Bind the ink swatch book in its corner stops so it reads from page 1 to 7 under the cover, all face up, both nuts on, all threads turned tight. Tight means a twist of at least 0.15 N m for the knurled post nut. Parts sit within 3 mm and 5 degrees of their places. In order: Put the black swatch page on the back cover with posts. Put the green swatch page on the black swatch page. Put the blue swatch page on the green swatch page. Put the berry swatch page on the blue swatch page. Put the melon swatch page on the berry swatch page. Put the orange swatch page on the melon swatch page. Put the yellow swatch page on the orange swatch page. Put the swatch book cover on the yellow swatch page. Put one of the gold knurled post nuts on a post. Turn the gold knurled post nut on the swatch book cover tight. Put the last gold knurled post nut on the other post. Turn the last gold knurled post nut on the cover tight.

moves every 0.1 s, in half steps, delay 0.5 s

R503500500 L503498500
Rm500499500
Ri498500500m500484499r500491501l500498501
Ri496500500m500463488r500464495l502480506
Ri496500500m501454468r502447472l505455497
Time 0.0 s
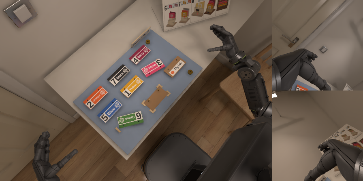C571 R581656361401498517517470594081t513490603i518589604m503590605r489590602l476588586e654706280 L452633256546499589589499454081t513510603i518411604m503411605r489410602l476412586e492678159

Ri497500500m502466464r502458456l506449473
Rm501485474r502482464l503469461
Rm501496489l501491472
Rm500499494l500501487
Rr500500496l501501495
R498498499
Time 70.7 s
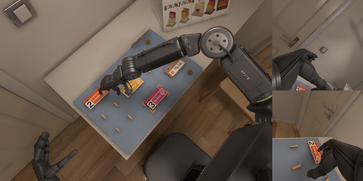C571 R476696314500598481400501506043t512501605i512577605m505536562r492534555l482533550e565620331 L451633256546499589589499454081t513510603i518411604m503411605r489410602l476412586e492677159

R454524497494550505500e463550469
R463536499495546506500e469556474
R473544499495538506500e473560479
R487536500496526505500e481544485
Re492528494
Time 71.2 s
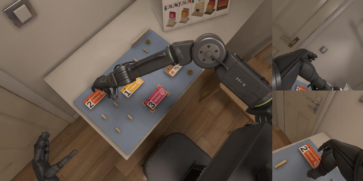C571 R466697314491597477408501539043t512501605i512577605m505536562r492534555l482533550e558619323 L451633256546499589589499454081t513510603i518411604m503411605r489410602l476412586e492677159

hold
hold
hold
hold
hold
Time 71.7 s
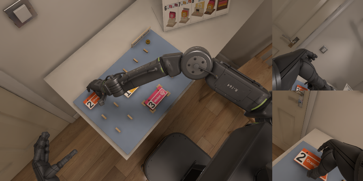C571 R458704314481595477424500565043t512501605i512577605m505536562r492534555l482533550e552629318 L451633256546499589589499454081t513510603i518411604m503411605r489410602l476412586e492677159

R504498501
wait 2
R504512501t500501500i500498500
R504524501500502500500t500504500i500495500m500500498r500500499l500500499e499532504
R504532501t500501500i500499500m500501500r499500500l501500500e498544506
R503528502t500505500i500496500m500500499r500500499l500500499e501540506
R503518502t500499500i500502500m500500501r500500501l500500501e500528503
hold
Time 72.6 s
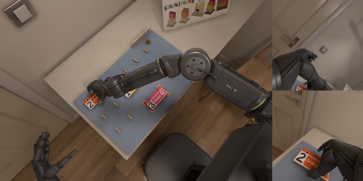C571 R458705314480595477425500566043t512501605i512577605m505536562r492534555l482533550e552630318 L451633256546499589589499454081t513510603i518411604m503411605r489410602l476412586e492677159

hold
Rt500502500i500497500
Rt500504500i500495500
hold
Rt500504500i500497500
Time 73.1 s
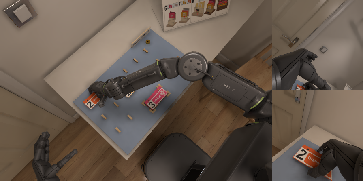C571 R458711315480595478426500567038t512504605i512574605m505537562r492534555l482533550e552636320 L451633256546499589589499454081t513510603i518411604m503411605r489410602l476412586e492677159

Rt500501500i500497500
Rt501503500i501495500m500500498r500500498l500500498
R504496498t501504500m500500497
R506482499i500496500r500500497l501500498e505498506
R510464500t500505500i500496500m500500497l501501498e515494519
R530444500r500500498e531484542
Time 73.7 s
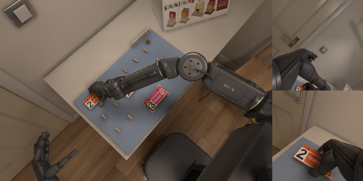C571 R458711315480595478426500567035t512507605i512571605m505537562r492534556l482533550e552637320 L451633256546499589589499454081t513510603i518411604m503411605r489410602l476412586e492677159

R553432500i500495500r500501498e552472560
R586436500e572472578
R610448501e585466580
R630468501e596466579
R638484500e598468570
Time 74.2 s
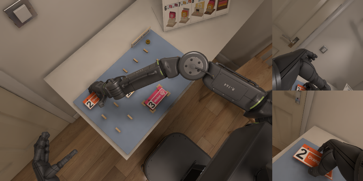C571 R458709314480595478426500567033t513507605i513569605m505537559r492534553l482533548e553636321 L451633256546499589589499454081t513510603i518411604m503411605r489410602l476412586e492677159

R642496498
R642500498
R641500500
R643502501e603494544
R644504500e611496540
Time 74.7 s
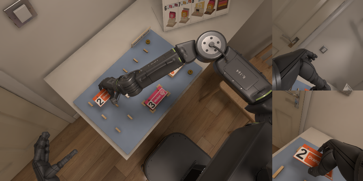C571 R474698315479595478426499567033t513507605i512569605m505537558r492535551l483534547e567629335 L452633256546499589589499454081t513510603i518411604m503411605r489410602l476412586e492677159

R642508498e613500534
R634516500e606510526
R620526499
R590540498
R558546499
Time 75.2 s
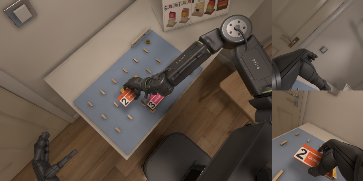C571 R502697315479595478426499567033t513507605i512569605m505537558r492535551l483534547e588627347 L451633256546499589589499454081t513510603i518411604m503411605r489410602l476412586e492677159

R528536499
R513520500
hold
hold
R503500500500498500500
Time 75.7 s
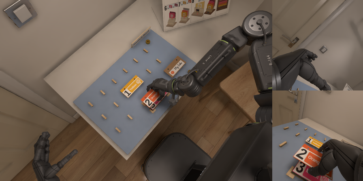C571 R528700315479595478426499567033t513507605i512569605m505537558r492535551l483534547e609629353 L452633256546499589589499454081t513510603i518411604m503411605r489410602l476412586e492677159

hold
Rt499505500l500500499
hold
R503500500498500499500
R503502500496500499500
R502504501
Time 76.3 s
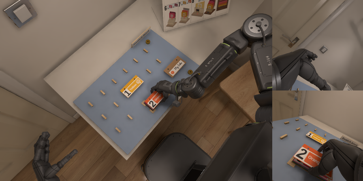C571 R531705315480595477426500567033t513507605i512569605m505537558r492535551l483534547e611633353 L452633256546499589589499454081t513510603i518411604m503411605r489410602l476412586e492677159

R502508501
R503510500
R503512500
R503510500
hold
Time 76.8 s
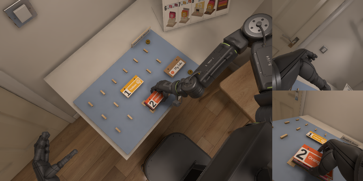C571 R531705315481595477425501566033t512508605i512569605m505537558r492534551l482534546e611633353 L452633256546499589589499454081t513510603i518411604m503411605r489410602l476412586e492677159

hold
hold
hold
hold
R500500500
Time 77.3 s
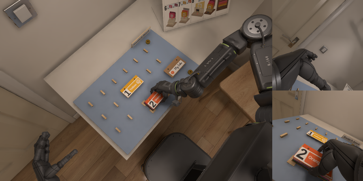C571 R531707315481595475425502566033t512508605i512569605m505537558r492534551l482534546e611634353 L452633256546499589589499454081t513510603i518411604m503411605r489410602l476412586e492677159

hold
hold
hold
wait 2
R504504498495500504500
R504510498491502505500
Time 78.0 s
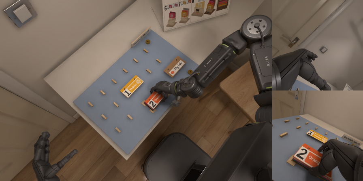C571 R531708315481595476425502566033t512508605i512569605m505537558r492534551l482534546e611635353 L452633256546499589589499454081t513510603i518411604m503411605r489410602l476412586e492677159

R506512499t501505500
Rt501504500i500497500
R503506500497500500500t500501500i500499500
Rt500499500i499500500
Rt500498500i500501500
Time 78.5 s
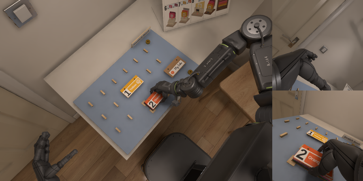C571 R531708315481595475425502566033t512508605i512569605m505537558r492534551l482534546e611635353 L452633256546499589589499454081t513510603i518411604m503411605r489410602l476412586e492677159

Rt500498500i500501500
Rt499498500i500502500
Rt500497500i500503500
Rt500498500i500502500
R503496500t500498500i500503500
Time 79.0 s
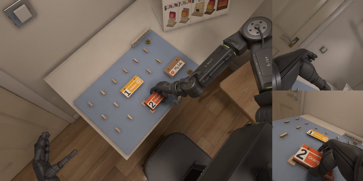C571 R531709315478593472426503567034t512507605i512570605m505537558r492534551l482534546e613637353 L452633256546499589589499454081t513510603i518411604m503411605r489410602l476412586e492677159

R499478502t500498500i500503500m500500502r500500502l500500501
R491458505i500503500m500500503r500499503l500499503e497466498
R467442517502500501500t501499500m500500504r500499504l500499503
R438440531r500500502
R410454545503500502500r500500501l500500501
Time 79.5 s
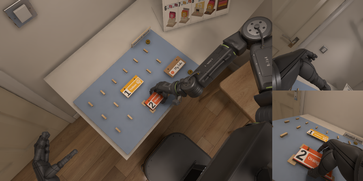C571 R531710315478593471426503567039t512503605i512574605m505537558r492534551l482534546e613637353 L452633256546499589589499454081t513510603i518411604m503411605r489410602l476412586e492677159

R393474551502500504500r500500501l500500501e427472487
R387494555
R394512552502500504500
R421528540502500504500
R449538527
